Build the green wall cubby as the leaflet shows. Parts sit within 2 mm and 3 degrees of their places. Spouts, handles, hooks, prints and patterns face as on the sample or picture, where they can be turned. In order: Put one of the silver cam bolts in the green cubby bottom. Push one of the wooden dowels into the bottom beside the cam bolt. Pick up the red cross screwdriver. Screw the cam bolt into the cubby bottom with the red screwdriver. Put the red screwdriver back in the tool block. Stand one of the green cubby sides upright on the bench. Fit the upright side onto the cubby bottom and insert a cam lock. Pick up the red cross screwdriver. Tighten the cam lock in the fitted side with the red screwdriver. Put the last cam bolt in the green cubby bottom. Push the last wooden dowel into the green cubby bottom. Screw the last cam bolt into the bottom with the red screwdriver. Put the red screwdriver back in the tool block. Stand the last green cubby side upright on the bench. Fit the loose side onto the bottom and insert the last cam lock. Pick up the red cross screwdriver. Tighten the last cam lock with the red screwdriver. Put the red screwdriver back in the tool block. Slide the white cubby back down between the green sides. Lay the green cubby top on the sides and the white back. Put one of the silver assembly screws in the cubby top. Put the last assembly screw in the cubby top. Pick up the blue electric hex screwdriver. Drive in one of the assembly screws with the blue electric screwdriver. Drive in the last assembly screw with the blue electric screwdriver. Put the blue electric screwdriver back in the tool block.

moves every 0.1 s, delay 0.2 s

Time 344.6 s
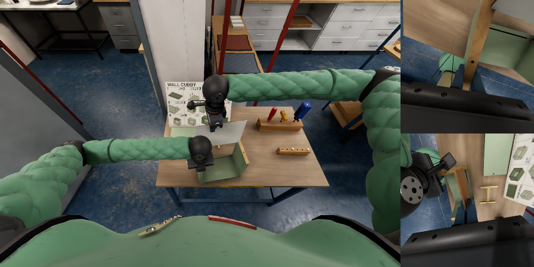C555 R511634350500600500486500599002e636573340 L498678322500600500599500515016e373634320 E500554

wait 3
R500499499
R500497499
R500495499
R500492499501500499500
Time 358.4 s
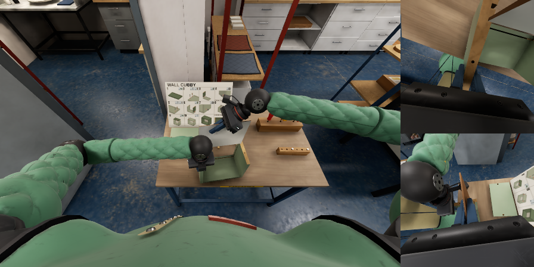C555 R509632347426567490487500599002e665589304 L498678323500600500599500513016e373634321 E500554

R499502498
R499502499
R498501499
hold
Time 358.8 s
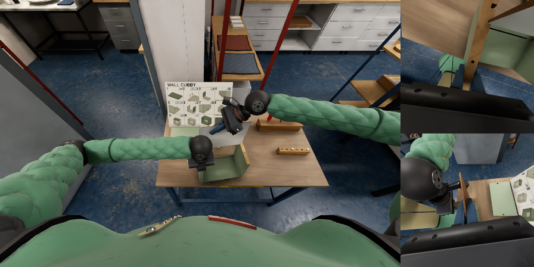C555 R509633346427568491487499599002e665589304 L499678323500600500599500513016e373634321 E500554

hold
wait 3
R499499498
R499498498500500502510
R499498499500500501509
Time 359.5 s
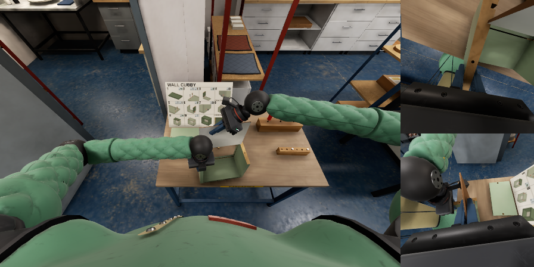C555 R509633346427568491487499599002e665589304 L499678323500600500599500513016e373634321 E500554

hold
hold
hold
hold
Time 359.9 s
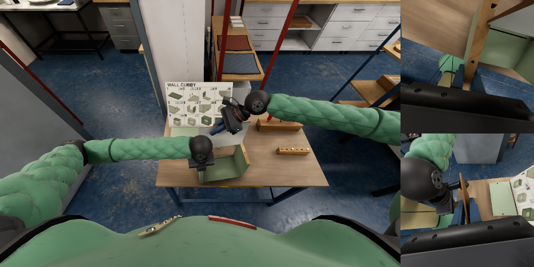C555 R509633346427568491487499599011e665589304 L499678323500600500599500513016e373634321 E500554

R498500498500500501500
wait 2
R500499499500500498500
R502499499500500496500
R504499500501500491500
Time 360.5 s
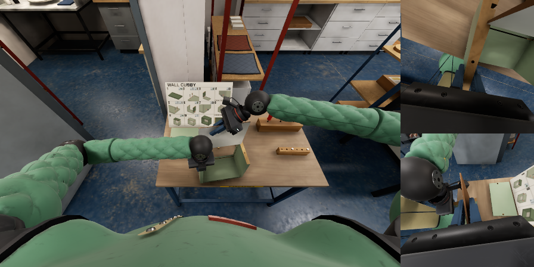C555 R509633346427568491487499599011e665589303 L498678323500600500599500513016e373634321 E500554

R506499500502500487500
R507498500503500484500e491485520
R509498500503499482500
R510498501503500482500
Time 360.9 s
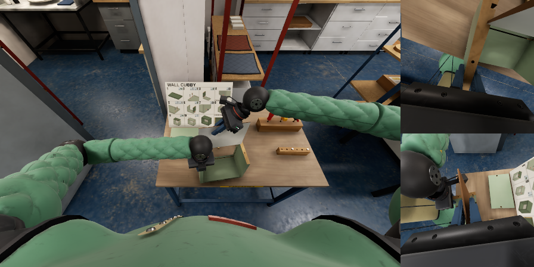C555 R512633346440580493486499599011e663584309 L498678323500600500599500513016e373634321 E500554

R511498500503500482500
R511497500502500482500
R511498500502500482500
R510498501503500483500
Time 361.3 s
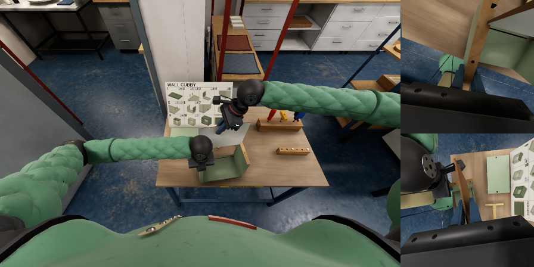C555 R517633347461592495486499599011e660580315 L499678323500600500599500513016e373634321 E500554

R510498501503500484500
R510498501503500485500
R509498500502500486500
R506499499501500490500
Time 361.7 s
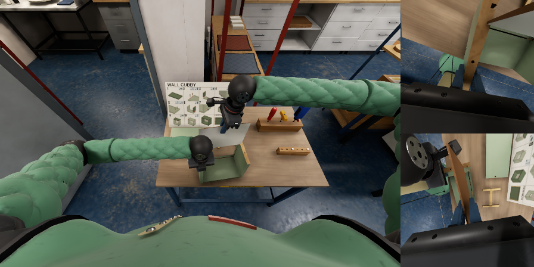C555 R523633348487599499486499599011e653574325 L499678323500600500599500513016e374634321 E500554

R503499500501500494500
Re496495505
hold
R499498498
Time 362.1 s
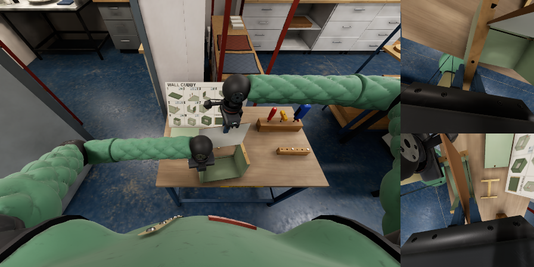C555 R525633348497600500486499599011e650572328 L499678323500600500599500513016e374634321 E500554

hold
R499498499500500500489
hold
hold
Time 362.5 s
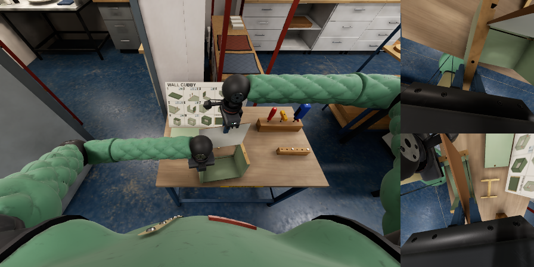C555 R525632348497600500486499599011e650571329 L499678323500600500599500513016e374634321 E500554

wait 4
R499498499
R499497500
R499496502500500501500
R498497504
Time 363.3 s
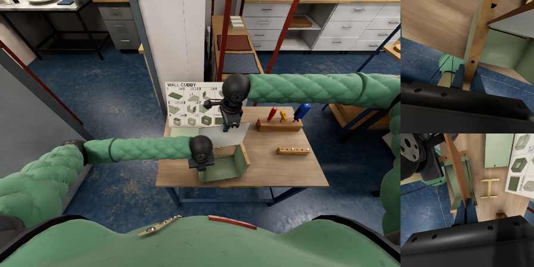C555 R525632348497600500486499599002e650571329 L499678323500600500599500513016e374634321 E500554

R498498505500500500500
R498498504
R499498502
hold
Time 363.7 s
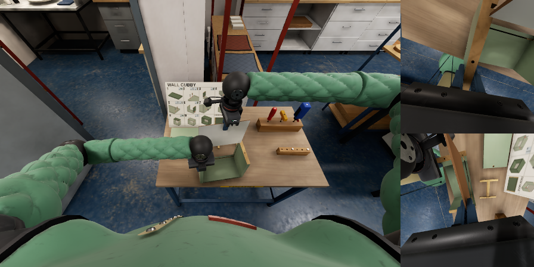C555 R524632351497600500486500599002e650571329 L499678323500600500599500513016e373634321 E500554

hold
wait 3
R498499499
R498499499500500499500
R497499500500501498500
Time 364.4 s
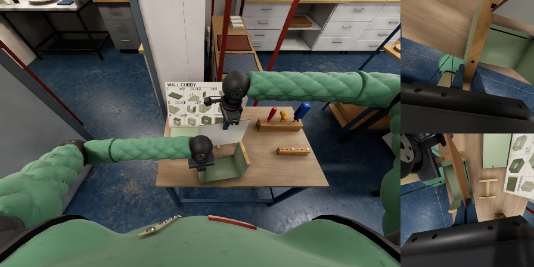C555 R525632351497600500486499599002e650571329 L499678323500600500599500513016e374634321 E500554

R497499500500501498500
R497499500
R498499500500500498500
hold
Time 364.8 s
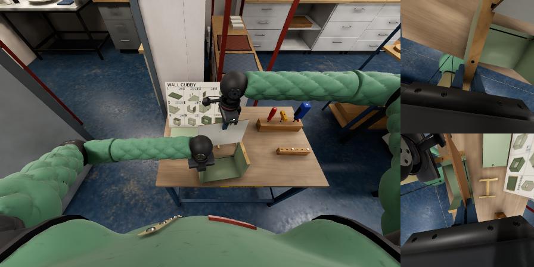C555 R524632351499600500487500599002e648571331 L499678323500600500599500513016e374634321 E500554

R499499499501501499500
R498499500
hold
R498500500
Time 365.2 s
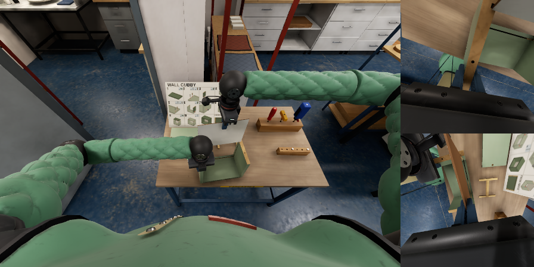C555 R524632352499600500487500599002e648571331 L499678323500600500599500513016e374634321 E500554

R498499499500500499500
R498499499
R498499498500500499500
R498500498
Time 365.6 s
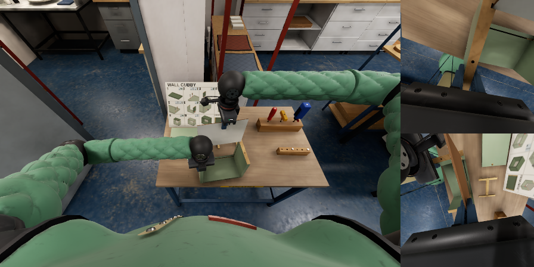C555 R523632352501600500488500599002e646571332 L499678323500600500599500513016e374634321 E500554

R498499498501500499500
R498499498
R498499498500500500500
R498499499
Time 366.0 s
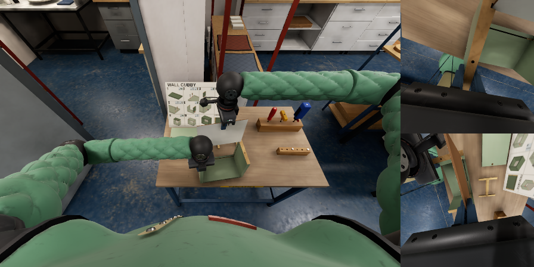C555 R523633352502600501488500599002e645571333 L499678323500600500599500513016e374634321 E500554

R498499499
hold
R498498498
hold
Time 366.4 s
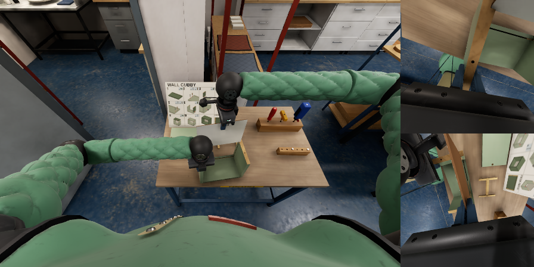C555 R522633352502600500488500599002e645571333 L499678323500600500599500513016e374634321 E500554

R498498499500500501500
R499499499
hold
hold
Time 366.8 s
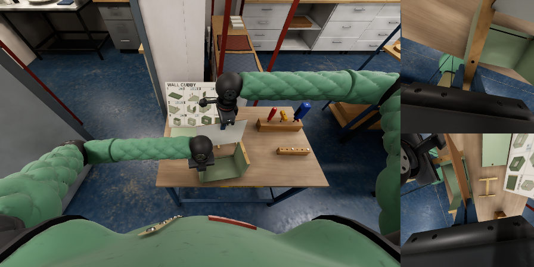C555 R522633352502600500488500599002e645571333 L499678323500600500599500514016e374634321 E500554

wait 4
R498499499500500501500
hold
R498499499500499502500
R499499499
hold
R498499499
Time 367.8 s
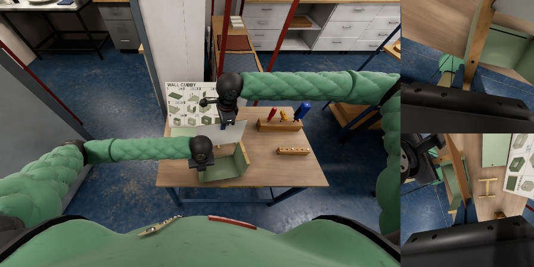C555 R523633352501600500487500599002e646571333 L499678323500600500599500514016e374634321 E500554

R498499499
hold
R498499499499499502500
hold
R498498499
R498499499
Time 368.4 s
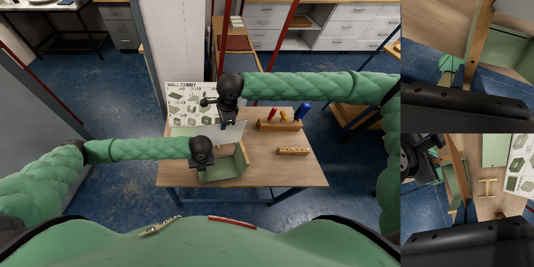C555 R523634352500600500486500599002e646572332 L499678323500600500599500514016e374634321 E500554

hold
R499499498
R499499498
R499499498500501501500
hold
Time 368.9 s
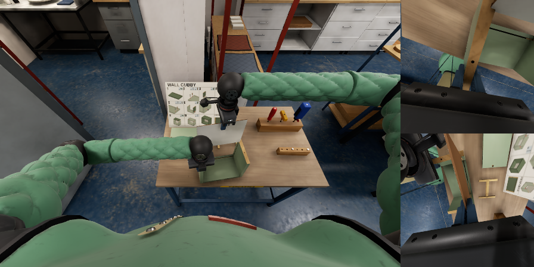C555 R523634352499600500486500599002e647572332 L499678323500600500599500514016e374634321 E500554

R498499499500500501500
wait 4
R499499498
R499500498
R500503499
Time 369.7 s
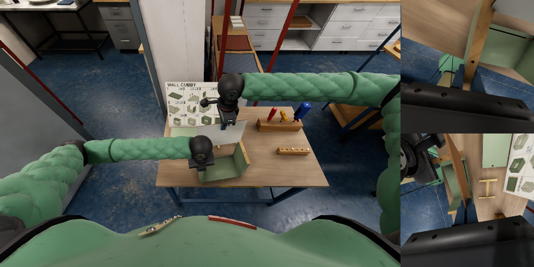C555 R523634352500600500486500599002e647572332 L499678323500600500599500514016e374634321 E500554

R500505499
R500507499500500502500
R500509499
R500515499
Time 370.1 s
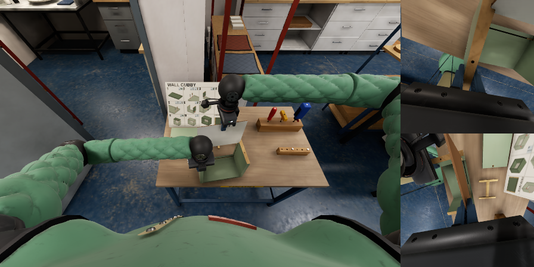C555 R523636352499600500486500599002e648573330 L499678323500600500599500514016e374634321 E500554

R499522499
R499526499
R499526499
R499525499e496511500
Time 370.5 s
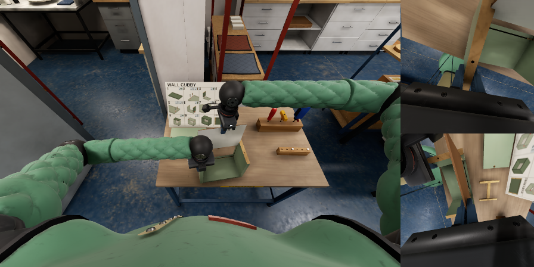C555 R524644352497600500486500599002e648578329 L499678323500600500599500514016e374634321 E500554

R499526498
R499526498
R499525499
R500526499
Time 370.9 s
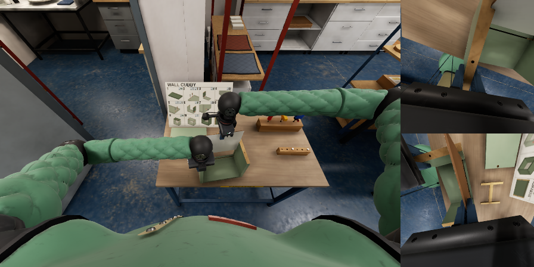C555 R524655352497600500486500599002e647582328 L499678323500600500599500514016e374634321 E500554

R500525499
R499524499
R499521499
R499514499
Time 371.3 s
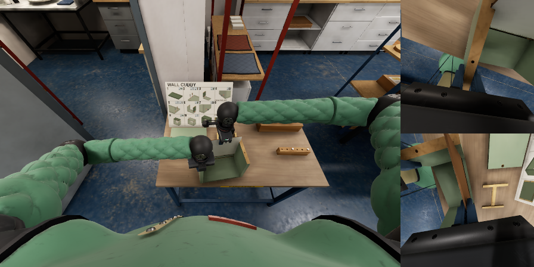C555 R524668352497600500486500599002e646590327 L499678323500600500599500514016e374634321 E500554

R499508499
R499506499
R500505499
R500504499e497500502
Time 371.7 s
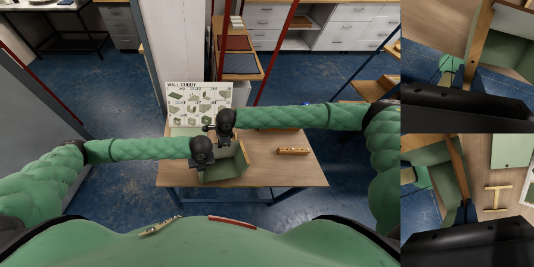C555 R524674352497600500486500599002e645592326 L499678323500600500599500514016e374634321 E500554

R499502499
R499502499
hold
hold
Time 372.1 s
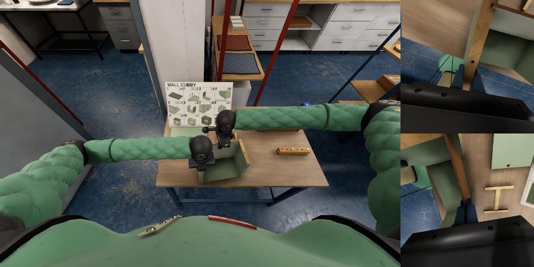C555 R524676352497600500486500599002e645592327 L499678323500600500599500514016e374634321 E500554

R499500499
R499499499500500500520
hold
hold
hold
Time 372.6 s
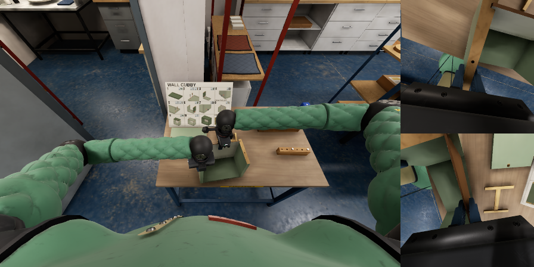C555 R524676352497600500486500599022e645592326 L499678323500600501599500514016e374634321 E500554

hold
hold
L500499499500500498524
hold
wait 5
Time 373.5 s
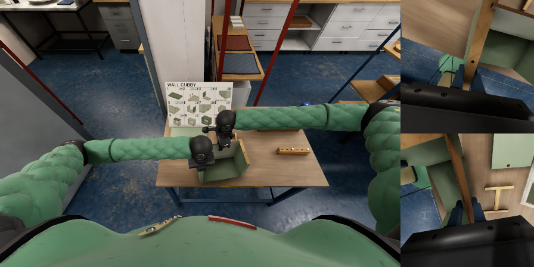C555 R524676352497600500486500599022e645592326 L499678323500600500599500514016e374634321 E500554

hold
hold
hold
hold
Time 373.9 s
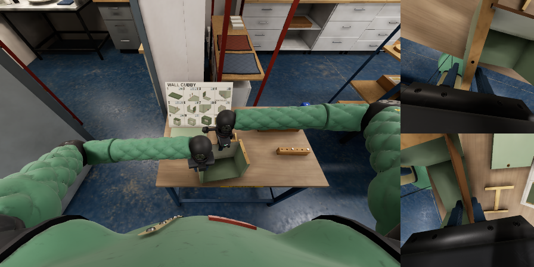C555 R524676352497600500486500599022e645592326 L499678323502600500599498514040e373634321 E500554

hold
R499494499 L499494498
R500487499 L499488498
R500477499 L499477499
R499470500 L498469500500501500497
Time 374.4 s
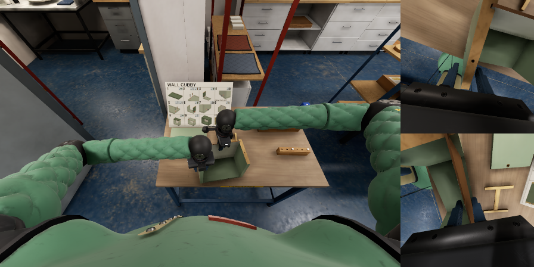C555 R524674352497600500486500599022e645591326 L499676323502600500599498514040e373633321 E500554

R496467507 L493467507500505500500
R492471516500500499497 L485472515500510500500
R486490529500501499500e482494518 L474483531500519500494e473464511
R482512540500502499500e474504520 L464494543500527500487
